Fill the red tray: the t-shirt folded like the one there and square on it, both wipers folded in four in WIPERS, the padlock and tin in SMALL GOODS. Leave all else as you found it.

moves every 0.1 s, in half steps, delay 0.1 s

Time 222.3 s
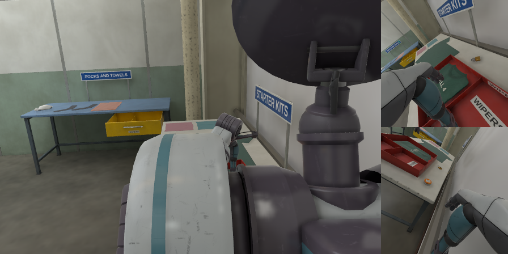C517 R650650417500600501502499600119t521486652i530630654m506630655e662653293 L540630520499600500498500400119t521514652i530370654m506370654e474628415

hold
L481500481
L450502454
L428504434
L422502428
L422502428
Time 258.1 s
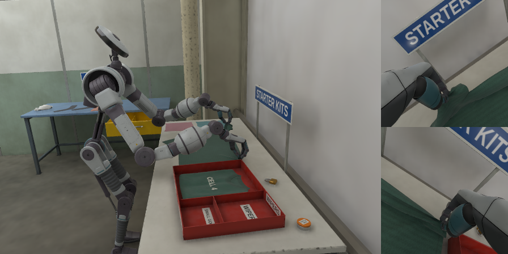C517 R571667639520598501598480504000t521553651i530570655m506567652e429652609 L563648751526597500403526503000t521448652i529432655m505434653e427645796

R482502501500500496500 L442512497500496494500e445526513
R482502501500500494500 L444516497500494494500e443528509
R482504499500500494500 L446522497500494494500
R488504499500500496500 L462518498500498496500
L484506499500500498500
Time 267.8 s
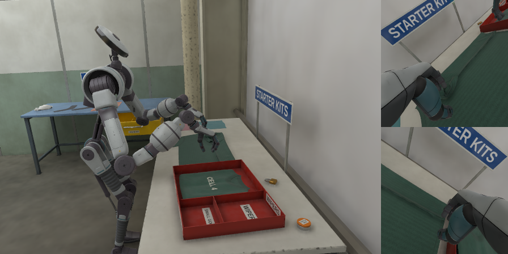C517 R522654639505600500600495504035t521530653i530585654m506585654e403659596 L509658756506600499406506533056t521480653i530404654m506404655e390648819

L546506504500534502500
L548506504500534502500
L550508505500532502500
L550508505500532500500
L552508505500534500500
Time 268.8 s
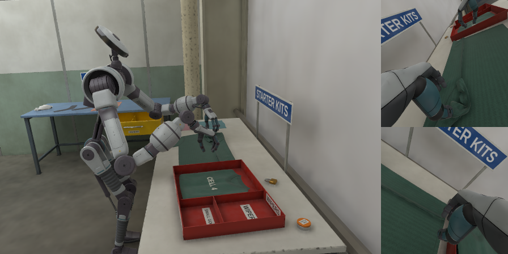C517 R522655639505600500600495504035t521530653i530585654m506585654e403659596 L534662758501600498440502580056t521480653i530404654m506404655e418635819

L558540503502530500500
L552556501502526500500
L530560502500516500500
L510548501
L490528499
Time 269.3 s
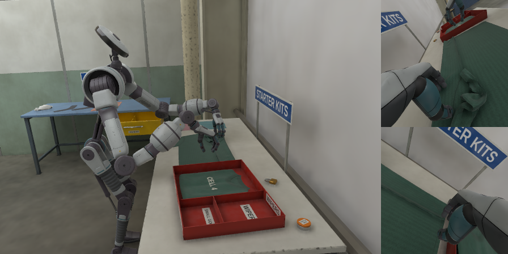C517 R522655639505600500600495504035t521530653i530585654m506585654e403659596 L547675758500600498462502593056t521480653i530404654m506404655e433631810

L476508499
L462500498
L452502496
L450502495
L450502497
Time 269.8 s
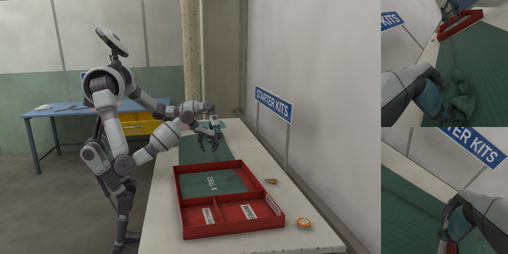C517 R522655639505600500600495504035t521530653i530585654m506585654e403659596 L539677758501600498462502592056t521480653i530404654m506404655e427635812

L448502497
L448502497
L450500497
L450500499
L450500499
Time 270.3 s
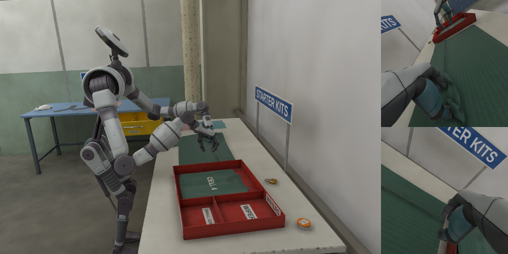C517 R522655639505600500600495504035t521530653i530585654m506585654e403659596 L525677757501600498462502592056t521480653i530404654m506404655e415638819

L448502497
L448502499
L448500499
L450500499
L450500499
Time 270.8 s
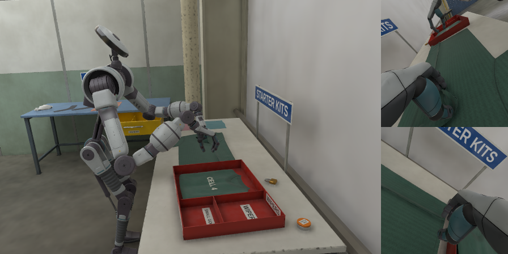C517 R522655639505600500600495504035t521530653i530585654m506585654e403659596 L511677757501600498462502592056t521480653i530404654m506404655e404638825

L450500501
L448498501
L448498501
L450494503500498500500
L452490502500486502500
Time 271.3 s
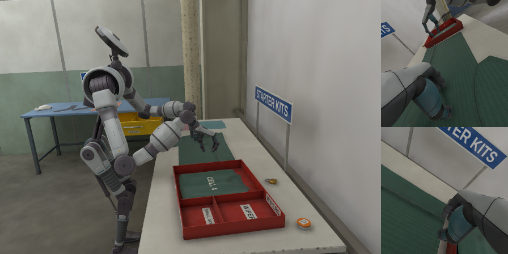C517 R522655639505600500600495504035t521530653i530585654m506585654e403659596 L499677757501600498462502592056t521480653i530404654m506404655e393638831

L452488502500474502500
L454482500500468502500
L458478500500470500500
L476484501500480500500
L490496499
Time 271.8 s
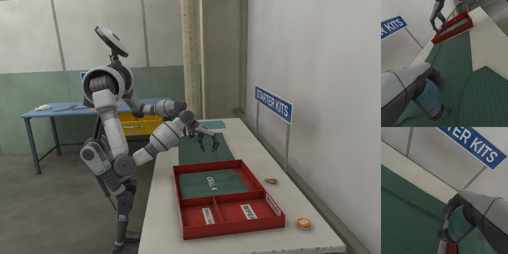C517 R522654639505600500600495504035t521530653i530585654m506585654e403659596 L486672757501600499441502581056t521480653i530404654m506404655e378636836

hold
L502500500
hold
hold
L498500502
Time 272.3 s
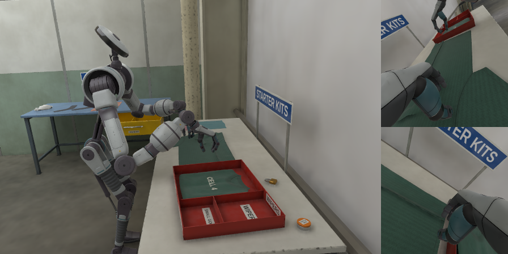C517 R522655639505600500600495504035t521530653i530585654m506585654e403659596 L486672757501600499440501580056t521480653i530404654m506404655e377636837

hold
hold
hold
L484486501500488500500
L470472500502474500500
L462464500502470500500
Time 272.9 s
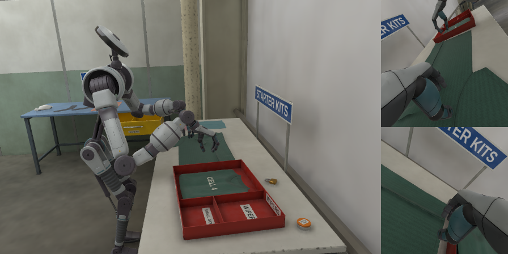C517 R522655639505600500600495504035t521530653i530585654m506585654e403659596 L486672757500600499440501580056t521480653i530404654m506404655e375635837

L464464500500472502500
L474470501500478502500
L484478499500484500500
L492488500502490500500
hold
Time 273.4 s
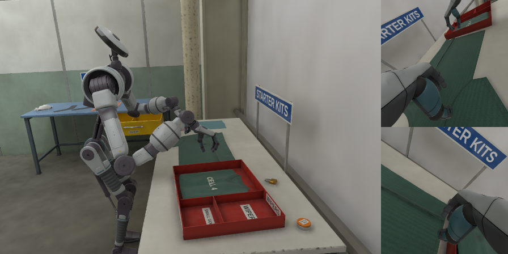C517 R522654639505600500600495504035t521530653i530585654m506585654e403659596 L477662758500600499422501562056t521480653i530404654m506404655e367634838

L500500500500500500500
Le498506496
L500500500
hold
hold
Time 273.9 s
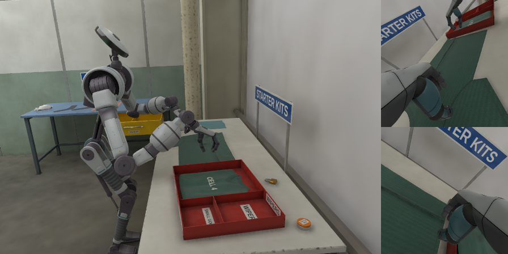C517 R522655639505600500600495504035t521530653i530585654m506585654e403659596 L476662758500600500421500561056t521480653i530404654m506404655e367636838

hold
B495500500
B483500500
B467500500
B455500500
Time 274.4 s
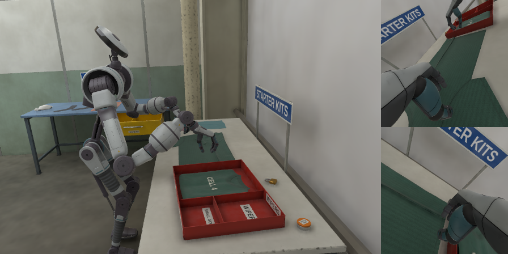C517 R519656639505600500600495504035t521530653i530585654m506585654e400659596 L474663758499600500421500561056t521480653i530404654m506404655e364635838

B450500500
B454500500
B467500500
B485500500
hold
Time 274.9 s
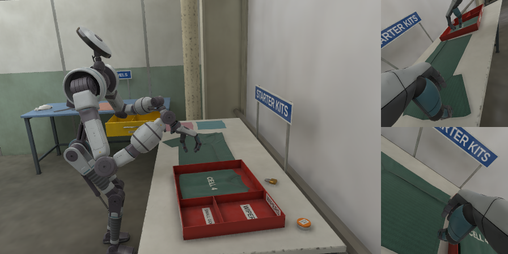C517 R494653638506600500600494504035t521530653i530585654m506585654e377659595 L449661756501600500421501561056t521480653i530404654m506404655e342635837

hold
hold
hold
hold
hold
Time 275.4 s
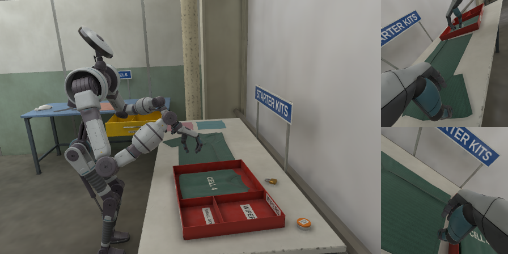C517 R496654638505600500600495504035t521530653i530585654m506585654e377659595 L451662756500600500421500561056t521480653i530404654m506404655e341635837

hold
hold
hold
hold
R492504498t500498500i500503500m500503500 L496504498500496500500t500496500i500503500m500504500
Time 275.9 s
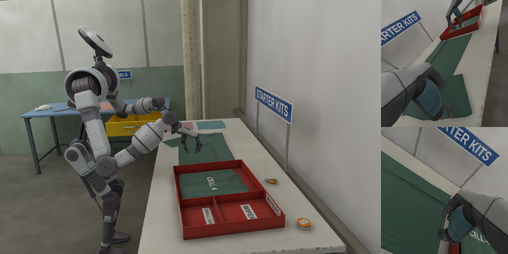C517 R496655638505600500600495504035t521530653i530585654m506585654e377659595 L451662756500600500421500561056t521480653i530404654m506404655e341635837

R486510495 L492508498500490500500t500494500i500505500m500505500
R480516491500500502500 L488514495500484500500m500505500
R474518491 L484516493500480498500t500496500i500505500m500505500
R472524491t500499500 L484520493500478498500i500501500m500501500
R474526491500500502500 L484522493500478498500t501489498i500507499m500504499
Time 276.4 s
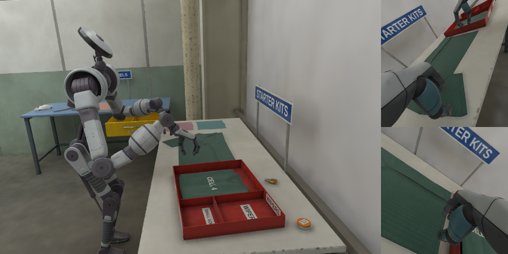C517 R492658637505600500600495504039t521529653i530588654m506588654e372660593 L448665756500600499415501552045t522475653i530409654m506410655e337638834

R477528489 L488522495500478500500t500499500i500502500m500501500
R478530491500500502500 L490524496500478500500t500495499i500504499m500503499
R480532493 L492524496500478498500t499504501i500498501m500499500
R484532493500500502500 L492524498500478498500
R488536495 L496524498500482500500
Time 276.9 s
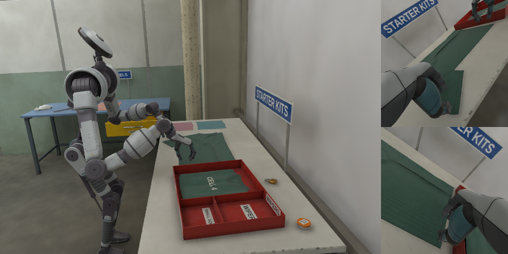C517 R485666634503600500600497504040t521528653i530588654m506588654e363661592 L445671754502600499405502531037t522470653i530413654m506412654e328646825

R492536498500500502500 L498524500502486500500
R496538500 L500526500502492500500
R498538498 L500526500500496500500
R500530500 L500522500500498500500
R500522500 L500516500
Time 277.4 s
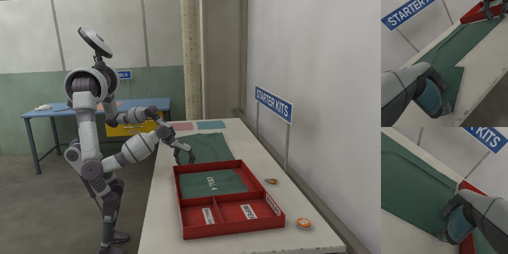C517 R484676634502600500600498504040t521528653i530588654m506588654e357662592 L445678754501600499403502522040t521472653i530412655m506411654e324650819

R500512500
hold
hold
L500502500
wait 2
R500504500 L500504500
R500506500 L500508500
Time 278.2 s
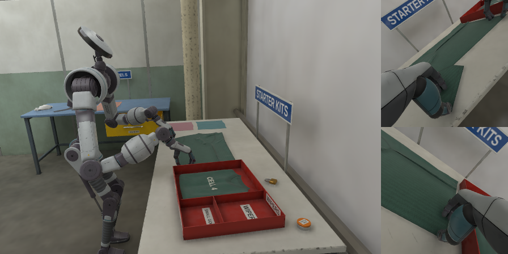C517 R484678634502600500600498504040t521528653i530588654m506588654e356663592 L445679754502600500403502522040t521472653i530412655m506411654e323650819

R500506500
hold
Lt500501500
Li500500499
hold
R504504500 L504506500
R506504500t500502500i500499500m500499500 L506506498t500500501i500501500m500501500
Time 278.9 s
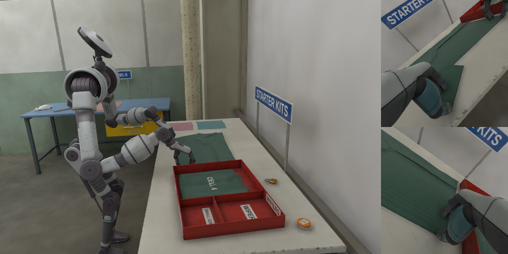C517 R484678634502600500600498504040t521528653i530588654m506588654e356663592 L444679754501600500402501522040t521472653i530412654m506411654e323650819

R508504502t500504499 L508506498t500497500
R508504502t501513498i500493499m500497499 L508506498t501485497i500508499m500504499
R508504500t502522495i500487497m500494498 L508508498t502474493i500514497m500508498
R508504500t503526493i500484496m500491498 L508506498t503473492i500516496m500509498
R506502500t502520493i500486496m500491498 L506504498t502481495i500513497m500508499
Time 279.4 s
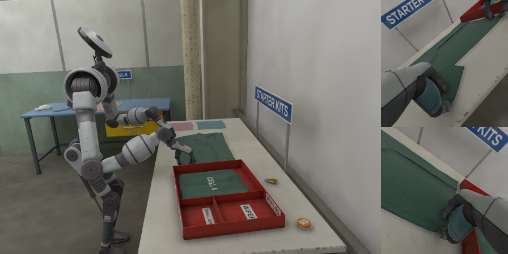C517 R485678634502600500600498504024t522539652i530581653m506585653e357663593 L446680754501600500403501522023t522461651i530419653m506415653e325651818

R506500500t501513496i500491498m500493499 L506502498i500508498m500506499
R506500500i499492498m500495499 L506500498t500494499i500507499m500505500
R508500500t500509497i499491498m500495499 L506500498t500492498i500509498m500505500
R508500500t500511496i499490497m500495499 L506500500t501491497i500510497m500505499
R506502500t501512496i500489497m500495499 L508502500t501489497i499511497m501505499
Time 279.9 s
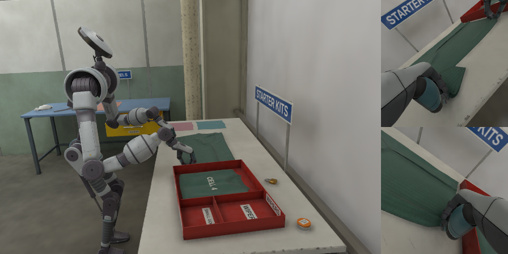C517 R487678634502600500600498504001t523553648i529573652m506575652e359663593 L448680753502600500403502522000t523446648i530428652m506426652e326652817

R506502500i500488496m500495499 L508502498t501489496i499512496m501504499
R506502500t501513495i500487496m501495499 L506502498t501488496m500504500
R506502500t501514495i500486496m501494499 L506502498t501487495i500514495m500504499
R506502498 L506502498
Rt501515494i500486495m500494498 Lt501487495i500515495m500504499
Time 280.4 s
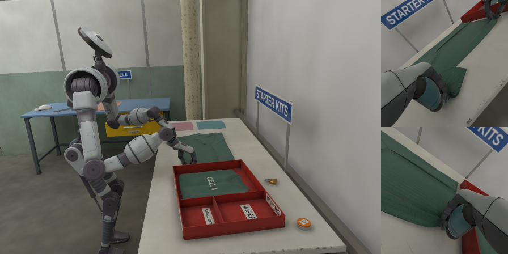C517 R488678634502600500600498504000t523553649i529573653m506573652e360663593 L449680753502600500403502522000t523445649i529427653m506430652e328652817

R502502500t501516494i500485495m500494498 Lt501486495
Rt501517494 Li499515495
Rm500494498 Lt501485494i499516495m500504499
Rt501518493i499484494m500493497
Rm500492497 Lt501484494i499517494
Lt501483493m501504498
Rt501518492 Lm501505498
Ri499483493 Lt502482492i500517493
hold
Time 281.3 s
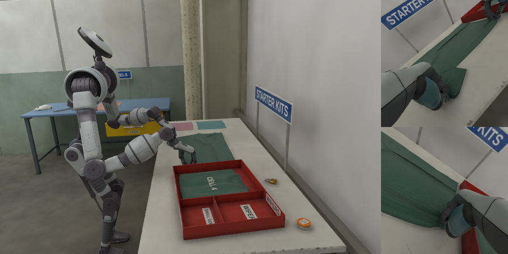C517 R489678634502600500600498504000t524553650i530572654m506571654e361663594 L450679753502600499403502522000t523446650i530429654m506433653e328652817

hold
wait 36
R504498498500500502500 L508480502500498502500
R506492498500500504500 L514458505
R508486500500500504500 L522444507502498502500
R508484500500500504500 L524446507502498504500
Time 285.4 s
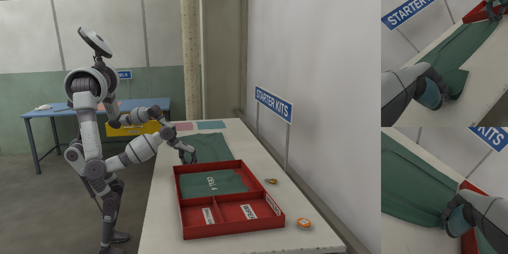C517 R489677634501600500600499504000t523553650i530572654m506571653e362662593 L451675753501600499402501521000t522445650i530430654m506432653e331652817

R506484500500500504500 L528444507502498504500
R508486500500500504500 L532444508500498504500
R510486501 L536448508500498504500
R512486501500500504500 L540450508500498504500
R512486501 L544452508502498504500
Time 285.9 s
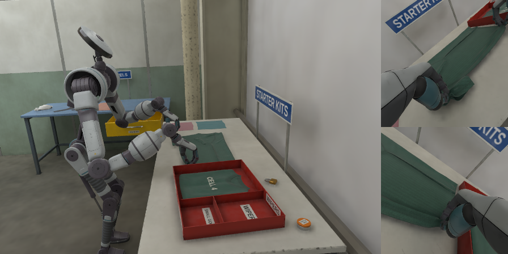C517 R491673634498600500600502504000t523553650i530572654m506571653e368661594 L459661756498600500402498519000t522445650i530429654m506432653e347651818

R514486501500500504500 L548454508502498504500
R512488501500500504500 L550458509
R514488499 L554462509500498504500
R514490499500500502500 L556466509500498504500
R516490501500500504500 L558468507
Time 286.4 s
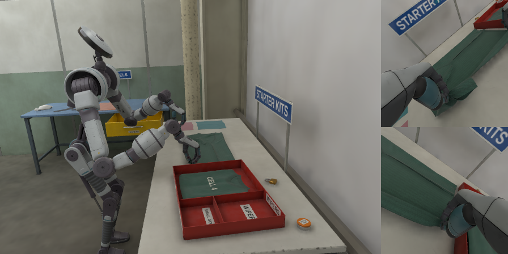C517 R495669634495600500600505504000t523553650i530572654m506571653e374660594 L471649758495600501402495518000t522445650i531429654m506432653e366648817

R516490501500500504500 L560474507502498502500
R516490501500500504500 L560478507502498504500
R516494501 L562482507
R518494501500500502500 L564484507500498502500
R516496499500500504500 L562492505500498502500
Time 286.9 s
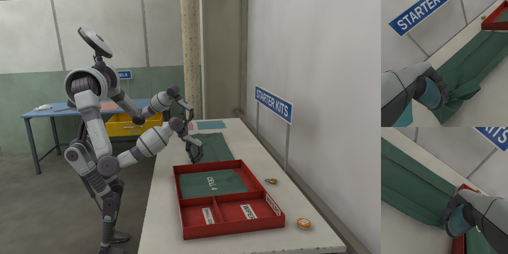C517 R498667634492600499600508504000t523553650i530572654m506571653e381658595 L485643760491600501402491516000t522445650i531429654m506432653e383644814

R516496499500500504500 L562496505502498502500
R516498499 L562502505502498502500
R516500501500500502500 L562506505500498502500
R516500501500500504500 L560510503500498502500
R516500501500500504500t501519492 L558514503
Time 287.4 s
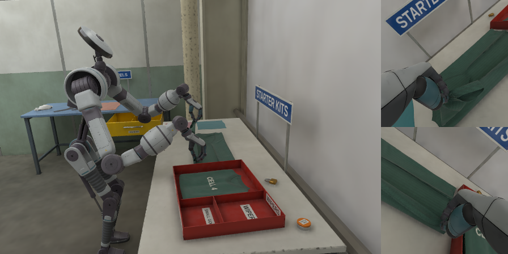C517 R503666634489599499599511504000t523553650i530572654m506571653e386656596 L504642761488599501402488515000t522445650i531429654m506432653e396640809

R514502501500500504500 L556520503502498502500
R514504501 L554524501
R514504501500500502500 L552528499500498502500
R512508499500500504500 L548532500
R512508499 L544538500502498502500
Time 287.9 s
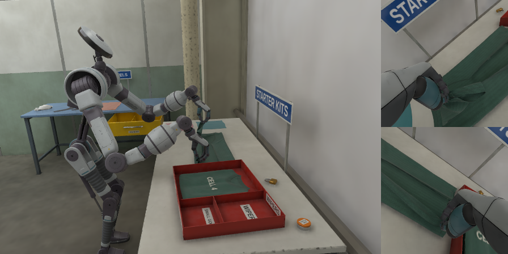C517 R507667634486599499599514504000t523553650i529572654m506571653e391655598 L517646761485599502402485513000t522445650i531429654m506432653e406636803

R512506501500500502500 L542538500502498502500
R510508501500500502500 L538542498
R510510501500500504500 L534546498500498500500
R508512500 L528548497502496502500
R506512500500500504500 L526548497
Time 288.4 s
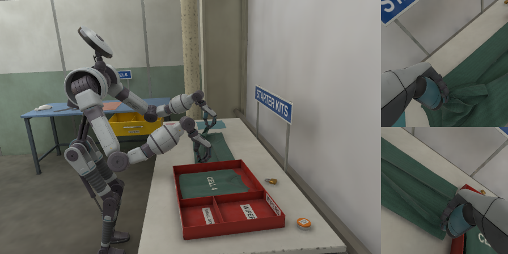C517 R510669634482598499598518504000t523553650i529572654m506571653e394654599 L529658761482598502402482512000t522445650i531429654m506432653e411635798

R506512500 L522552495500498502500
R506510500500500502500 L516550495500498502500
R502508500 L508530498
L502510500
hold
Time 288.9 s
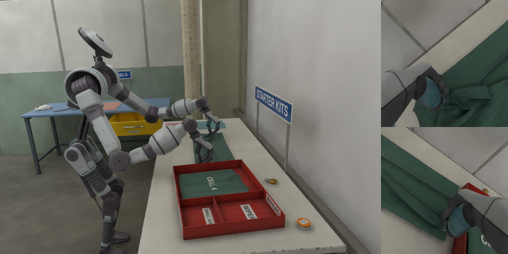C517 R511672634480598499598520504000t523553650i529572654m506571653e395654600 L534670760479598502403479509000t522445650i531429654m506432653e414636793

hold
hold
hold
L502502498
hold
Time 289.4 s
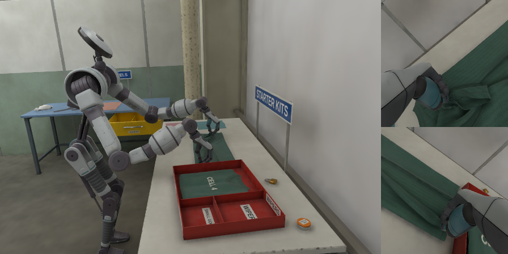C517 R511672634480598499598520504000t523553650i529572654m506571653e395654600 L534670761480598502403480509000t522445650i531429654m506432653e413636793

hold
hold
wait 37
R500502500 L502504500
R500504502 L502508500
R500508502 L502512498
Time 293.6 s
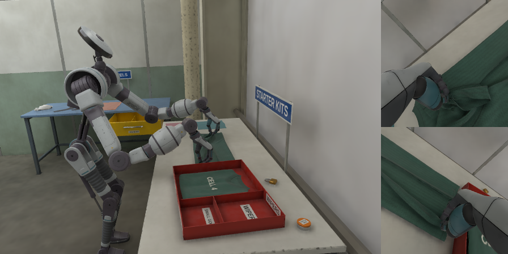C517 R511672634480598499598520504000t523553650i529572654m506571653e395654600 L535671760480598502403480509000t522445650i531429654m506432653e414636793

R500508502 L502514496
R500508502 L502512498
L500508498
R500502500 L500504500
hold
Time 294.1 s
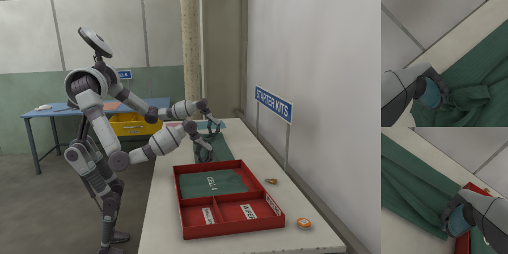C517 R511674635480598499598520504000t523553650i529572654m506571653e395654600 L535673760480598502403480509000t522445650i531429654m506432653e414637792

hold
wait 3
R502500500 L502500500500500498500t502482493
R506500500500500496500t500512495i500488495m501496498 L506500500500500496500t502489496i499511496m500502499
R508500500500500494500t499495500i500500499m500505500 L506500500500500494500t500506501i499499499m500492501
R506500500500500494500t498481503i500511501m500513501 L506500500498500494500t499521503i499488500m500485501
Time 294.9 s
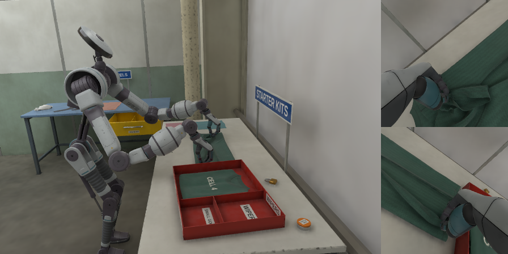C517 R512674635481598499598519504000t524553650i530573654m506571654e395654600 L536673760482598502402482509000t522445650i530429654m506432653e413637792

R506498500500500494500t498478503i500513501m500514501 L506500500498500494500t499525503i500486500m500484501
R506500500500500494500t499481503i500513501 L508498500500500494500t500521502i500486501m500489501
R506500500500500494500t500492501i500505500m500504500 L506500500500500496500t500509501i500494501
R506500500500500494500t500498500 L506500500500500496500
R506500500 L506500500498500494500
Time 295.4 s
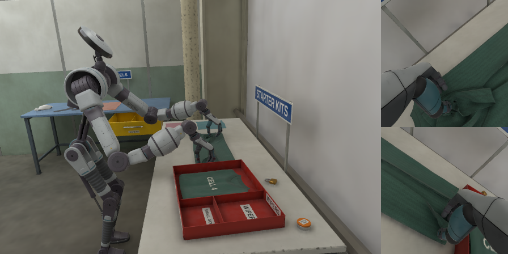C517 R514674635487599499599513504035t522530654i530586655m506586654e393655600 L538673760486599501401486509035t521470653i530414655m506415654e412638792

R506500500500500496500 L506498500498500494500t500499500i500501500
R506500500500500494500 L506500500500500494500
R506500500500500494500 L508500500500500494500
R512502501500500494500 L512504499498500492500
R520502501500500494500 L518508497498500492500
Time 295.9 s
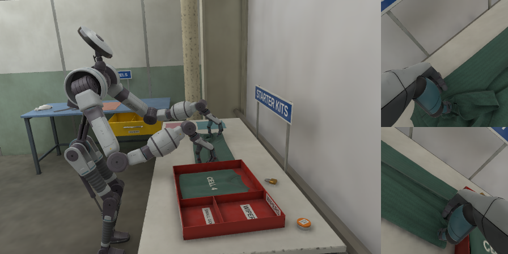C517 R516674635491600499600509504035t522531653i530586655m506586654e392655600 L540673760492600501401492510034t521469653i530415655m506415654e411639792

R532502504500500492500 L528510497499500490500
R542502506501500490500 L538506498499500488500
R544502506501500490500 L542504500501500490500
R544502508500500492500 L544502502
R546498508500500494500 L546498502
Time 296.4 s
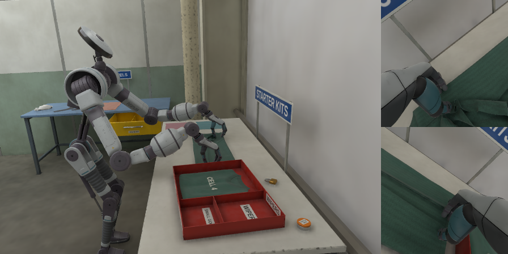C517 R526674636498600500600502504035t522531653i530586655m506586654e396655603 L549675760500600500400500510034t521469653i530415655m506415654e413638790

R544496508 L546496502
R542490510 L542494506500502500500
R537484514 L540486508500504498500
R531474518 L532474510500504498500
R523466517 L523466513500504500500
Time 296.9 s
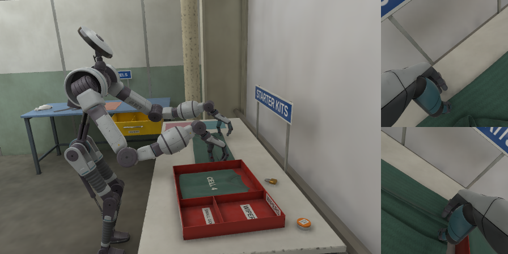C517 R537672639500600500600500504035t522531653i530586655m506586654e405651607 L560673761500600500401500512034t521469653i530415655m506415654e423631785

R517458517 L517460515500504500500
R513458515 L513458515500504500500
R509458514 L509458514500504498500
R505458514 L507458514500504498500
R503464514 L503468510
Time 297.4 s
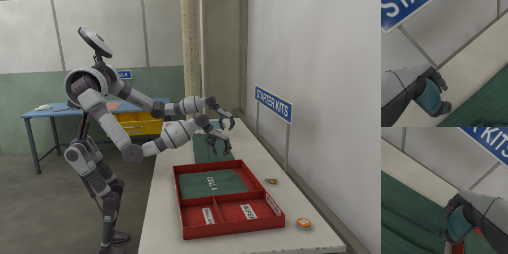C517 R540662643500600500600500504035t522531653i530586655m506586654e412647610 L564663764500600500401500515034t521469653i530415655m506415654e428625786

R501476510 L502474508
R502488504
hold
L500500500
hold
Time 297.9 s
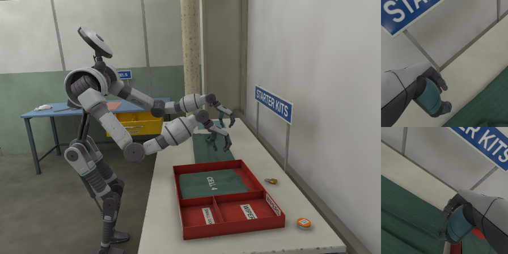C517 R541657645500600500600500504035t522531653i530586655m506586654e414646611 L565658766501600500401501516034t521469653i530415655m506415654e429623787

hold
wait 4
R498500500 L498500502
R496500500 L496500502 B502500500
R492500500 L492500500 B504500500
R490500499 L490500499 B506500500
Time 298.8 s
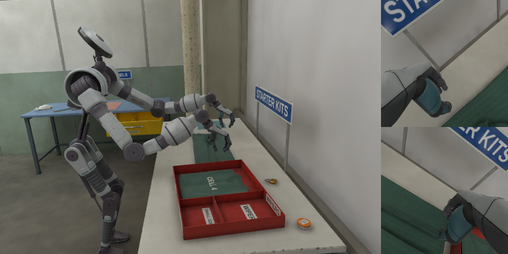C517 R541657645500600500600500504035t522531653i530586655m506586654e414646611 L564658766501600500401501516034t521469653i530415655m506415654e428623788

R488502499 L486502499 B507500500
R484502499 L482502499 B509500500
R478500499 L478502499 B511500500
R476500499 L478500499 B512500500
R476500499 L476500497 B513500500
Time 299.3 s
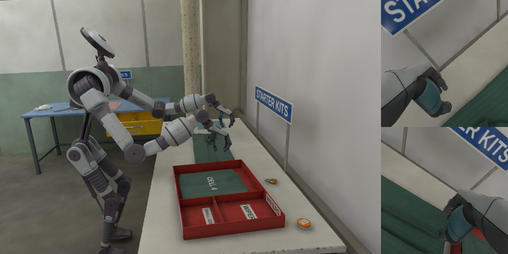C517 R541657645500600500600500504035t522531653i530586655m506586654e415648610 L564658766501600500401501516034t521469653i530415655m506415654e429626790

R472502499 L472504499 B514500499
R470502498 L470502498 B516500499
R470500499 L468500498 B516500500
R470500499 L468500498 B516500500
R468500498 L468500498 B517500500
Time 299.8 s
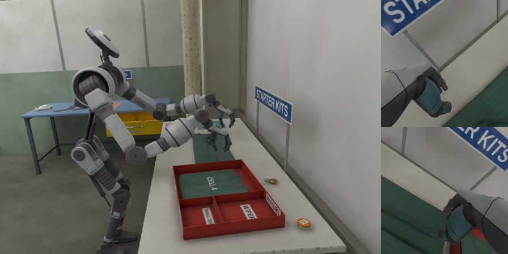C517 R541656645501600500600499504035t522531653i530586655m506586654e417651608 L565658766501600500401501516034t521469653i530415655m506415654e431631794

R466498498 L468500498500502502500 B517500500
R468502498 L470500499 B516500500
R470502499 L470502499 B516500500
R470500499 L470500499 B515500500
R472500499 L472500499 B514500500
